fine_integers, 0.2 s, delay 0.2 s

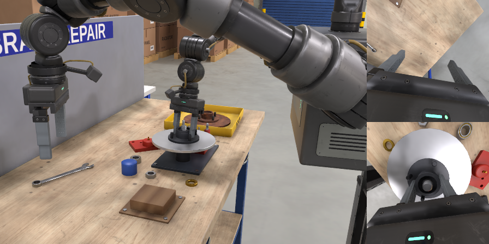R 472 -251 110, 6 16 -98, 93 -37 -1, 54. L 623 311 270, -1 0 -100, -27 96 0, 110. Base. Camera 234 946 544, 19 -93 -31, -98 -21 3
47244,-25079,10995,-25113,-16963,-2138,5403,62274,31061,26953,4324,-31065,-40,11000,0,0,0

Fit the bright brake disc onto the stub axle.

47029,-25070,10199,-25117,-16949,-2196,4399,61986,31232,27091,4330,-31091,-18,11000,12,0,0
